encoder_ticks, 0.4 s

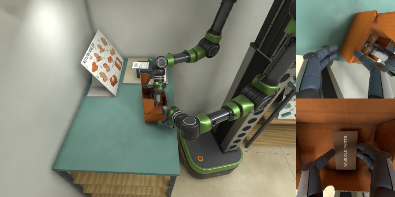R joints -16 5 90 37 -77 97, 522 -37 887, 19 1 -98, 4 -100 0, 50, tips 0 -34 145, 12 34 146, -12 33 146. L joints 14 0 91 72 -89 93, 495 138 924, 12 -52 -84, 24 -81 53, 40, tips 0 29 145, 12 -28 147, -12 -28 147. Torso joints 739. Base. Camera 673 651 1646, -11 -68 -73, -98 18 -2
1871,2107,3076,2473,1169,3152,50,0,-34,145,12,34,146,-12,33,146,2206,2048,3084,2871,1032,3104,40,0,29,145,12,-28,147,-12,-28,147,739,0,0,2048

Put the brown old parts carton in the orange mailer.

1870,2107,3070,2474,1174,3148,60,0,-39,145,12,40,146,-12,38,146,2201,2047,3079,2859,1036,3105,25,0,19,143,12,-27,146,-12,-28,147,738,0,0,2048
